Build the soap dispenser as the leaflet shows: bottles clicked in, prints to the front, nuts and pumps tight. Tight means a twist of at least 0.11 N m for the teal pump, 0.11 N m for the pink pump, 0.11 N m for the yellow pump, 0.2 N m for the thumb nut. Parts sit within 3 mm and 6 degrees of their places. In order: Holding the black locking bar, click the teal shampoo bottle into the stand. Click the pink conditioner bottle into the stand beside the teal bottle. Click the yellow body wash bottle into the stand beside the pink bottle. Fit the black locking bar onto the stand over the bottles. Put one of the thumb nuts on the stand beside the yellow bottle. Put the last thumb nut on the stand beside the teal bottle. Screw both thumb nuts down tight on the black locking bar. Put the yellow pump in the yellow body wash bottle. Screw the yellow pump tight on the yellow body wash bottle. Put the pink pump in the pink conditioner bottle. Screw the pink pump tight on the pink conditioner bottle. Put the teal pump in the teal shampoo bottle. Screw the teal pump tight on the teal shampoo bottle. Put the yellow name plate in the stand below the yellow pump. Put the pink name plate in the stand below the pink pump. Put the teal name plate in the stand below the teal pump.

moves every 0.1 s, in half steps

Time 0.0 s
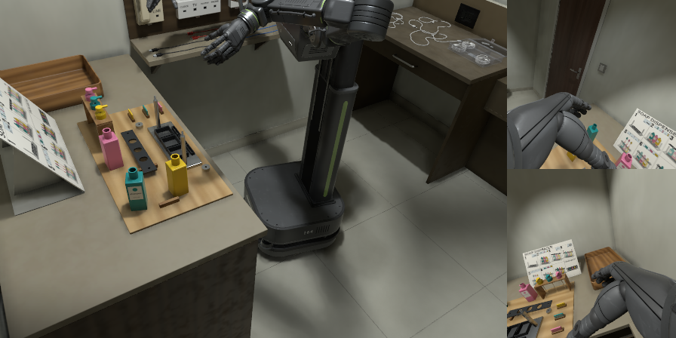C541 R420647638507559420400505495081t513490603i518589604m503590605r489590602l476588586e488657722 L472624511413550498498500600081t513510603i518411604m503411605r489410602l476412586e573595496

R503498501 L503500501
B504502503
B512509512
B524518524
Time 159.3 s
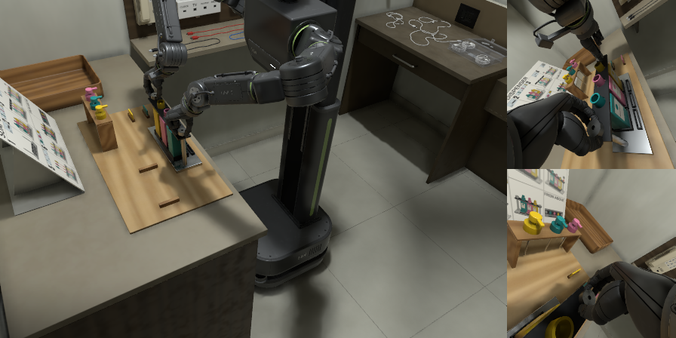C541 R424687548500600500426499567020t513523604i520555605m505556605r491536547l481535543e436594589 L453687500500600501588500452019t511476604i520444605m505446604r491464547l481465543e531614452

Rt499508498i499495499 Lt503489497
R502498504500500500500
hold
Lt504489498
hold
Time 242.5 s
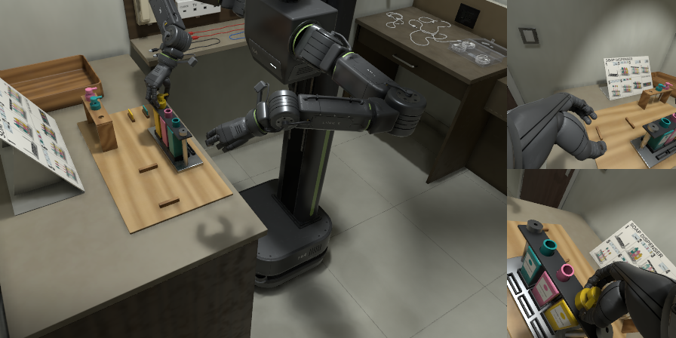C541 R431685536500600499434499425025t510520604i521557605m505557605r492533549l482533544e424616622 L483660459466576556586500552036t512485604i520437606m505437606r491466556l482467550e592635458

hold
Rt506520494i497490497m500490496r500501499
R501500502t502507499i499497499m500497499r500501500
Rt500499500i500501500m500501500r500500501
R501498502t500499500m500501500
Rt501499500i500502500m500502500
R499496503t501498500i500502500m500502500
R494484507t501495500i500506500m500505500r500500501l500500501
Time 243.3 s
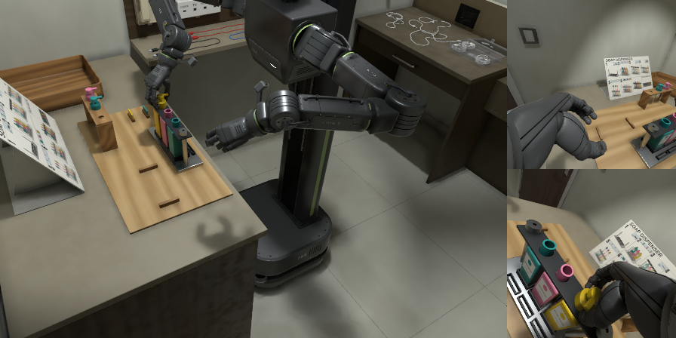C541 R431685536500600500434500425030t509517604i521559605m505560605r492534549l482534543e424615622 L483660458466576556586500552036t512485604i520437606m505437606r491466556l482467550e592635458

R486470513500496500500t503489500i500511500m500510500r500500503l501498502
R468456526500488500500t503485500i499515500m500515500l500499504e513474547
R451448541500480500500t502488500i499513500m500513500r500499503
R430442557500472500500t501494500r500500502l500500502
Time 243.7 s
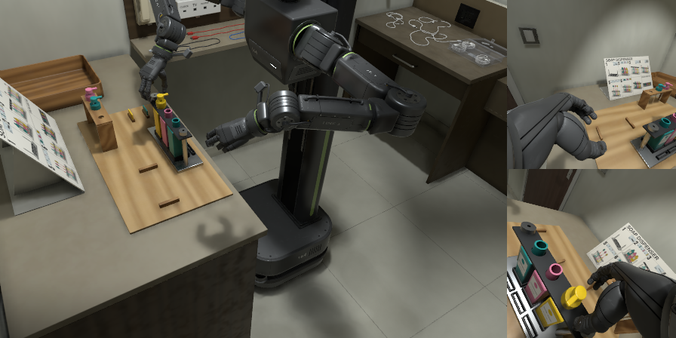C541 R426679540500600500438500421058t512504604i521574605m505574605r492533552l482533547e425612629 L484660458466576556586500552036t512485604i520437606m505437606r491466556l482467550e592635458

R416442566500468500500l500500501
R403448567500464500500r500500502l500500501
R396458562500462500500l500500502
R389474550501460502500
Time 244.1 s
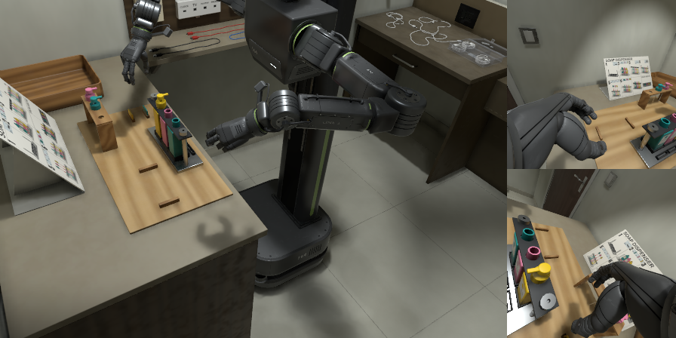C541 R410670551500600500455500410062t513502604i520577605m505577605r492533554l482533548e430612645 L484660459466576556586500552036t512485604i520437606m505437606r491466556l482467550e592635458

R383490537499460503500r499501501l500500502
R381514518501460502500
R380530503499462503500
R387544489501466502500e466540423
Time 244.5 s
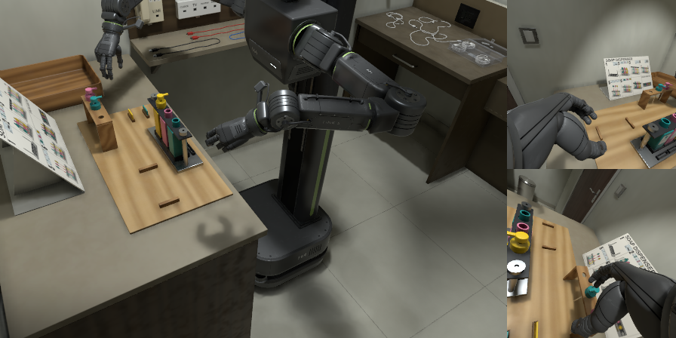C541 R390670555500600500477500403062t513502604i520577605m505577605r491534555l482533550e428617643 L483660459466576556585500552036t512485604i520437606m505437606r491466556l482467550e592635458

R398548484499470503500e466544412
R414544481501474502500e474540411
R431538484499478503500
R453528489499484503500
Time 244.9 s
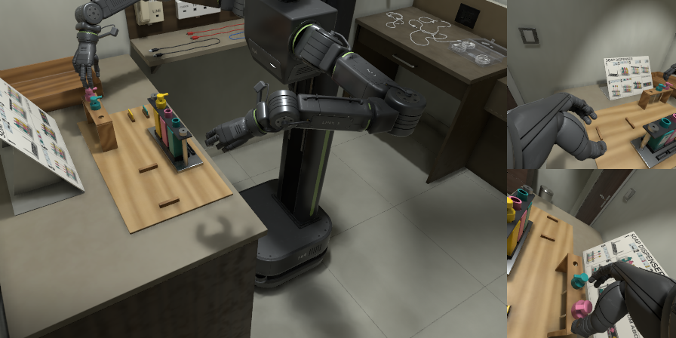C541 R373678552500600500493500400062t513502604i520577605m505577605r491534555l482533550e423625628 L483660458466576556585500552036t512485604i520437606m505437606r491466556l482467550e592635458

R470520492
R485510496501496502500
hold
R501500502
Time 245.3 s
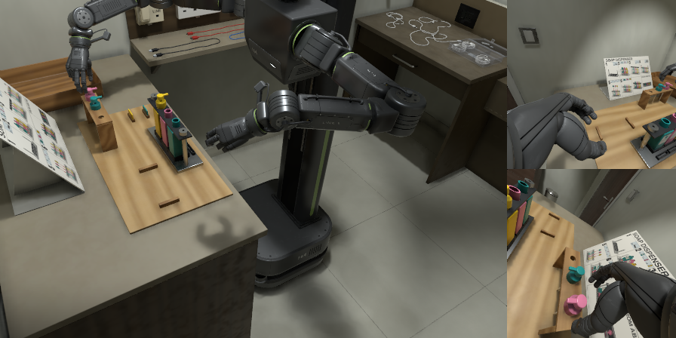C541 R369681551500600500497500400062t513502604i520577605m505577605r491534555l482533550e422628623 L483660459466576556586500552036t512485604i520437606m505437606r491466556l482467550e592635459

hold
hold
hold
R503512501500498500500t500506500i500494500m500495500
R503526501
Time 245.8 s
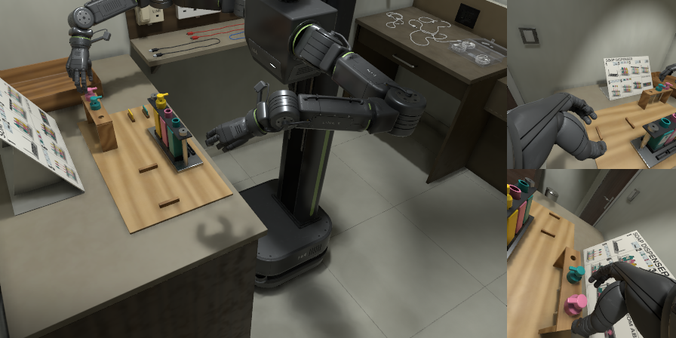C541 R369681551499600500498500400062t513502604i520577605m505577605r491534555l482533550e422628623 L483660459466576556586500552036t512485604i520437606m505437606r491466556l482467550e592635458

R503538501499496498500t500506500i500494500m500495500
R503542501t500505500i500494500m500495500
R503538501t500505500i500495500m500495500
R504534503t500505500i500495500m500495500
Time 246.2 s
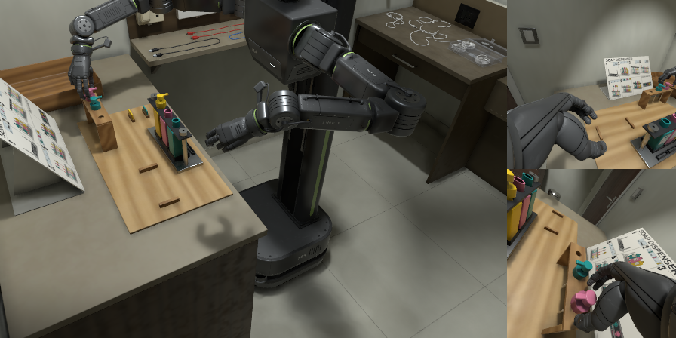C541 R369688551500600500500500400046t513510604i520568605m505569605r491534555l482533550e422632621 L483660459466576556586500552036t512485604i520437606m505437606r491466556l482467550e592635458

R504522503t500504500i500495500m500495500
R502510504t500504500i500495500m500495500
Rt500504500i500495500m500495500
Rt500504500i500495500m500495500
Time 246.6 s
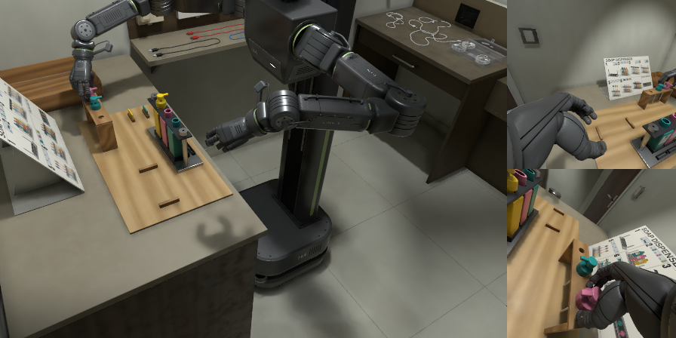C541 R369691551500600500500500400036t513515604i520562605m505563605r491534555l482533550e422633621 L483660459466576556586500552036t512485604i520437606m505437606r491466556l482467550e592635458

Rt500504500i500495500m500495500
Rt500504500i500495500m500495500
Rt500504500i500495500m500495500
Rt500499500i500501500m500495500
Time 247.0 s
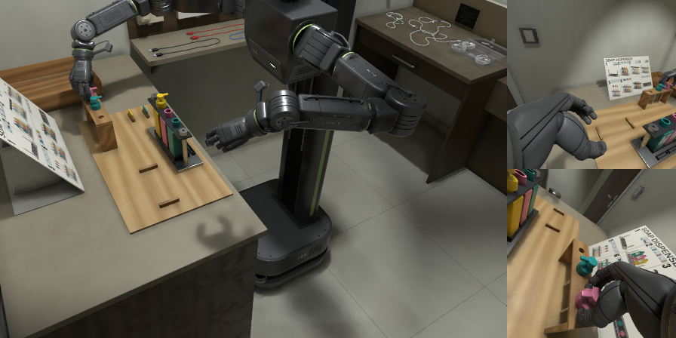C541 R369691551500600500500500400029t513517604i520558605m505559605r491534555l482533550e422633621 L483660459466576556586500552036t512485604i520437606m505437606r491466556l482467550e592635458

Rt501508499i499496499m500497499
Rt501518496i498492498m500494497r500500498l501500498
Rt502523494i498490497m500493496
Rt501517496i499492498m500493497r500500497
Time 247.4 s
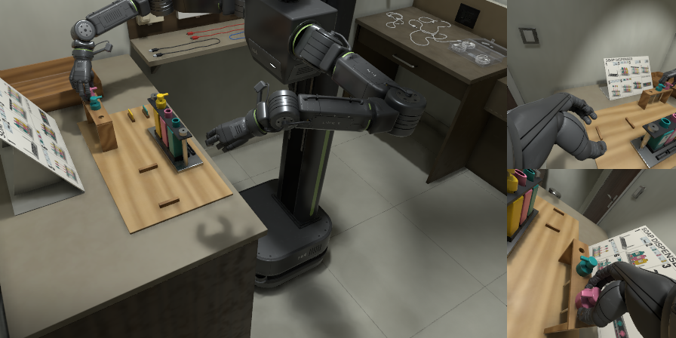C541 R369691551500600500500500400026t513519604i520557605m505558605r491534554l482533549e422633621 L483660459466576556586500552036t512485604i520437606m505437606r491466556l482467550e592635458

R503490501t501518495i499490497m500491497l501500498
R503474501r500500498
R503446501t501519495r500500498l500500498
R501418502m500490497r500500498l500500498e501456502
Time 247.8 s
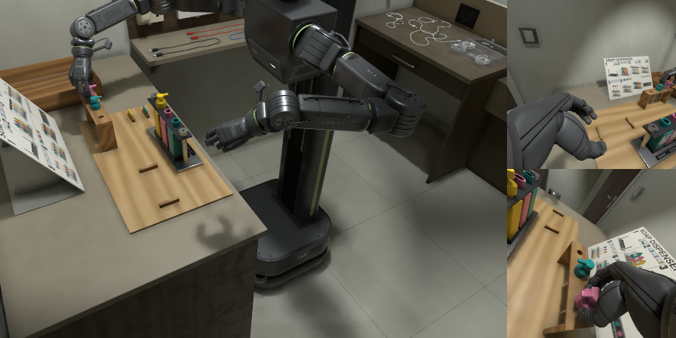C541 R369687551500600500500500400026t513519604i520557605m505558605r492534552l482533547e422632622 L483660459466576556586500552036t512485604i520437606m505437606r491466556l482467550e592635458

R501394502t502520495r500500498
R502376504t502520494i499490497r500500498l500500498
R507376501t502521494r500501498
R516382497i499489497l500501498
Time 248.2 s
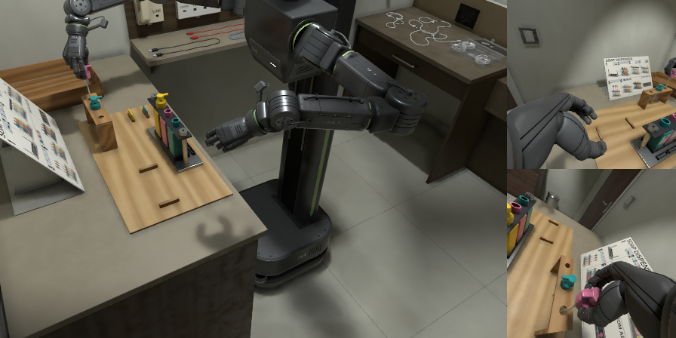C541 R369668551500600500499500400026t512519604i520557605m505557605r492533549l482533544e422622623 L483660459466576556586500552036t512485604i520437606m505437606r491466556l482467550e592635459

R532398489t502522493i498489497m500489496e509452505
R553416482t502523493r500501499e511454515
R578434474500498500500i498488497r500501499l500501499e514456525
R601452466t503524492m499488495e514460531
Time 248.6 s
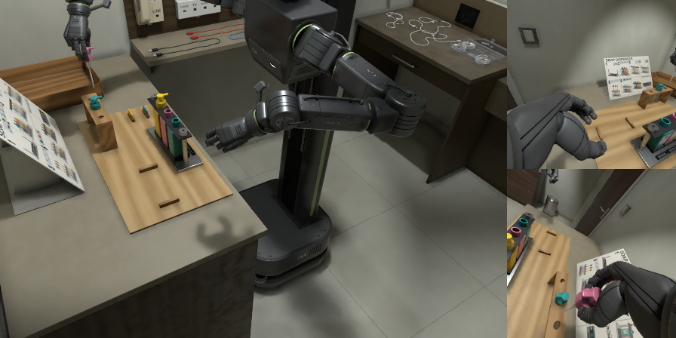C541 R377652548500600500500500400025t512519604i520557605m506558605r492535548l482534543e424614626 L483660458466576556586499552036t512485604i520437606m505437606r491466556l482467550e592635458

R617470458r500501499
R625484455
R626496454
R626504454e510472502
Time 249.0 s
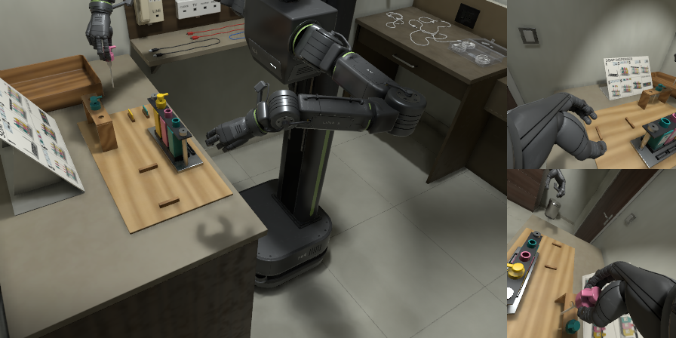C541 R394649541499600500500500400025t513519604i521557605m505557605r492536547l482535543e427609630 L484660459466576556586500552036t512485604i520437606m505437606r491466556l482467550e592635458

R626508454499498498500
R628508453
R626510454
R625512455
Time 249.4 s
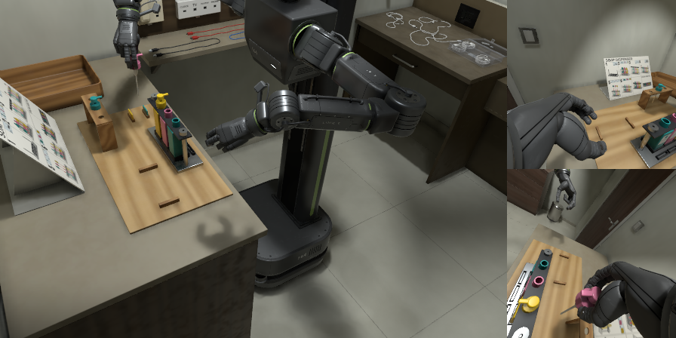C541 R418650531499600500501500400025t513519604i521557605m505557605r492536547l482535543e428603628 L483660458466576556586500552036t512485604i520437606m505437606r491466556l482467550e592635458

R614514460497498499500e508466461
R597512468
R573512477
R549512486500498500500
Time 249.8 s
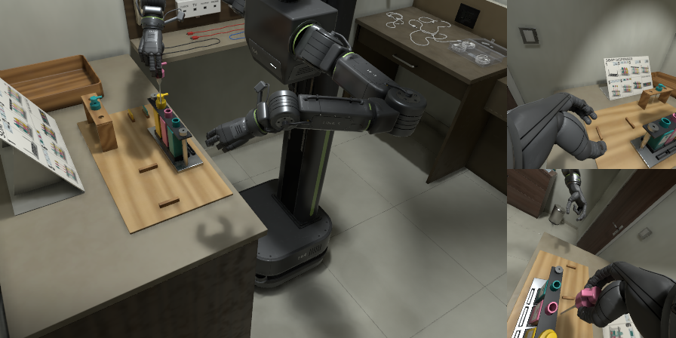C541 R434652525499600500501500400025t513519604i521557605m505557605r492536547l482535543e429598622 L484660458466576556586500552036t512485604i520437606m505437606r491466556l482467550e592635458

R526510494
R511506499
hold
R501500502499500498500
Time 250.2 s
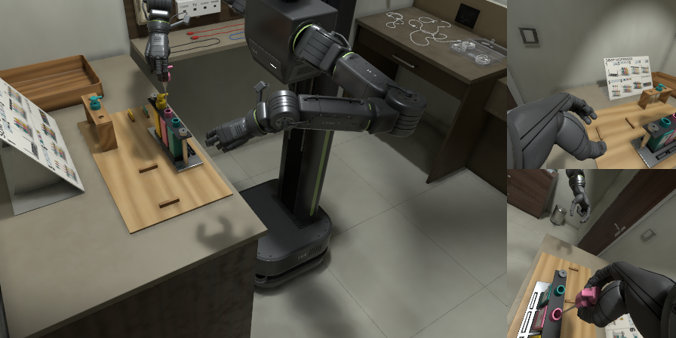C541 R439654523499600500502500400025t513519604i521557605m505557605r492536547l482535543e430597620 L483660458466576556586500552036t512485604i520437606m505437606r491466556l482467550e592635458

hold
R502498504
R502500504
R502514504500504500500
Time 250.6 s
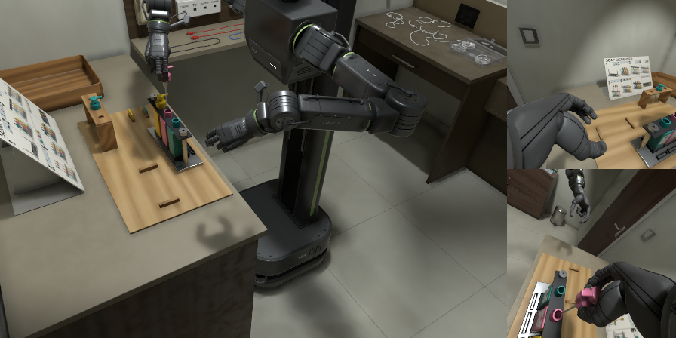C541 R439654523500600500502500400025t513519604i521557605m505557605r492536547l482535543e430597620 L484660458466576556586500552036t512485604i520437606m505437606r491466556l482467550e592635458

R500534504500506500500
R501562506500508500500e496510486
R500582504500506500500e492516482
R500590504500504500500e490522478
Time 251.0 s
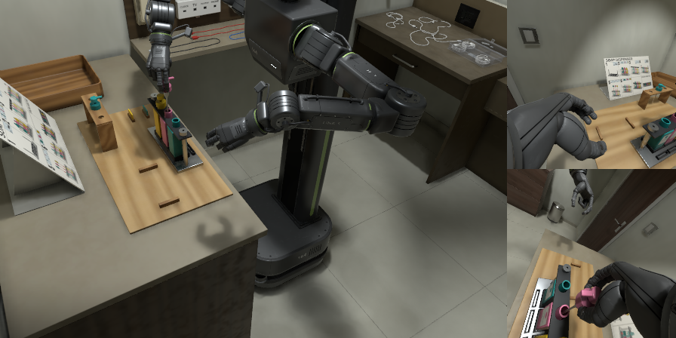C541 R439665524500600500498500400025t513519604i521557605m505557605r492536547l482535543e429599618 L484660458466576556586500552036t512485604i520437606m505437606r491466556l482467550e592635458

R500584504
R502566504
R502546504
R502526504
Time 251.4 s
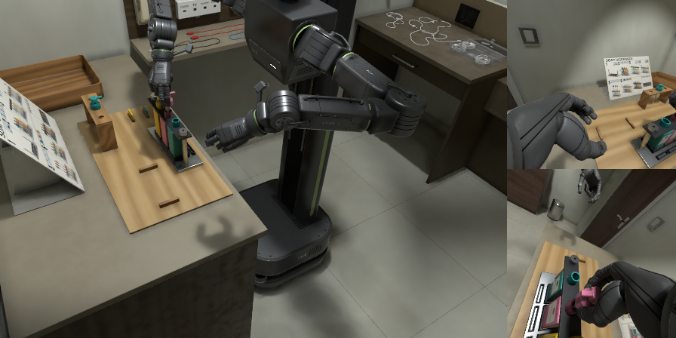C541 R439675524500600500497500400025t513519604i521557605m505557605r492536547l482535543e427603615 L483660458466576556586500552036t512485604i520437606m505437606r491466556l482467550e592636458

hold
R502502504
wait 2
R502500504
R501504502500504500500t501523493i498487496
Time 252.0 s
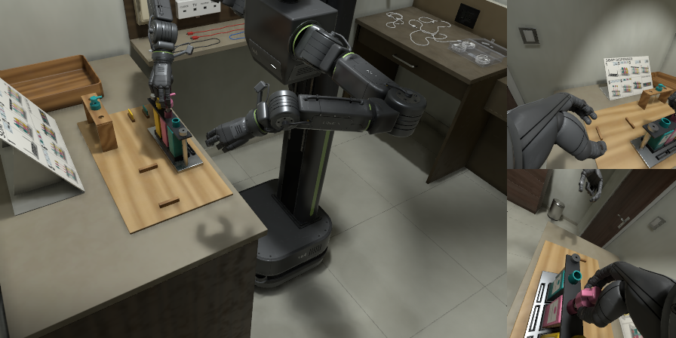C541 R439677524500600500497500400025t513519604i521557605m505557605r492536547l482535543e427604615 L484660458466576556586500552036t512485604i520437606m505437606r491466556l482467550e592636458

R501508502
R501510502500506500500
R499510503500506500500
R499510503500506500500
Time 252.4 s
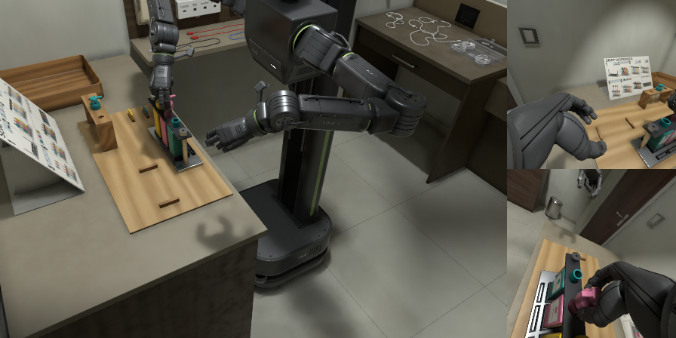C541 R439679524500600500494500400025t512519604i521557605m505557605r492536547l482535543e426604614 L484660458466576556586500552036t512485604i520437606m505437606r491466556l482467550e592636458

R499510503
R502510504500504500500
R502510504
R502510504
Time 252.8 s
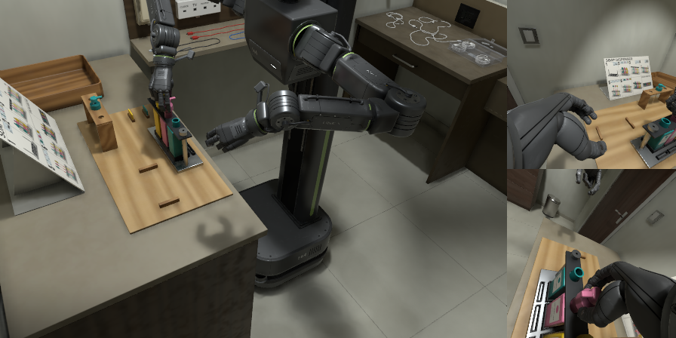C541 R439681524500600500492500400025t512519604i521557605m505557605r492536547l482535543e426606614 L483660458466576556586500552036t512485604i520437606m505437606r491466556l482467550e592636458

R501512502
R501512502
R501512502
R502510504e499502494
